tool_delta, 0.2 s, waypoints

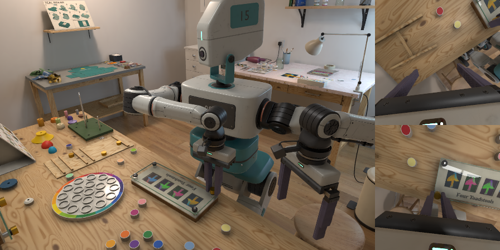R 70 565 688, 0 100 0, -80 0 59, 22. L 270 492 500, 0 100 1, -31 -2 95, 128. Base. Camera 617, -1 43 90, 100 3 0

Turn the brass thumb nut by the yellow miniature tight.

R500500500500500529490 L500500500 B500500500
